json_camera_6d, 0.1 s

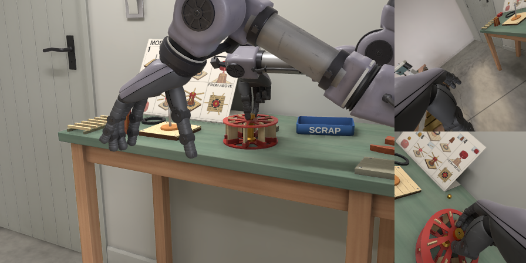R 143 -50 1312, 3 97 24, 32 -24 92, 31, tips 14 24 124, 23 70 125, 5 70 125, -11 40 66, -27 38 59. L -60 20 722, 3 97 25, 85 11 -52, 96, tips 15 12 123, 26 -106 124, 5 -106 125, -16 -106 122, -40 -102 103. Base. Camera 1190, -3 -97 -25
{"right": {"position": [0.143, -0.050, 1.312], "rotation": [-0.945, -0.047, 0.323, 0.324, -0.238, 0.916], "gripper": 0.031, "thumb": [0.014, 0.024, 0.124], "index": [0.023, 0.070, 0.125], "middle": [0.005, 0.070, 0.125], "ring": [-0.011, 0.040, 0.066], "little": [-0.027, 0.038, 0.059]}, "left": {"position": [-0.060, 0.020, 0.722], "rotation": [0.527, -0.228, 0.819, 0.849, 0.110, -0.516], "gripper": 0.096, "thumb": [0.015, 0.012, 0.123], "index": [0.026, -0.106, 0.124], "middle": [0.005, -0.106, 0.125], "ring": [-0.016, -0.106, 0.122], "little": [-0.040, -0.102, 0.103]}, "base": [0.000, 0.000, 0.000]}

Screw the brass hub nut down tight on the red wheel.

{"right": {"position": [0.143, -0.050, 1.313], "rotation": [-0.988, 0.069, -0.136, -0.149, -0.242, 0.959], "gripper": 0.030, "thumb": [0.014, 0.025, 0.124], "index": [0.022, 0.069, 0.125], "middle": [0.005, 0.069, 0.125], "ring": [-0.011, 0.040, 0.065], "little": [-0.027, 0.038, 0.059]}, "left": {"position": [-0.060, 0.020, 0.722], "rotation": [0.527, -0.227, 0.819, 0.849, 0.112, -0.516], "gripper": 0.096, "thumb": [0.015, 0.012, 0.123], "index": [0.026, -0.106, 0.124], "middle": [0.005, -0.106, 0.125], "ring": [-0.016, -0.106, 0.122], "little": [-0.040, -0.102, 0.103]}, "base": [0.000, 0.000, 0.000]}
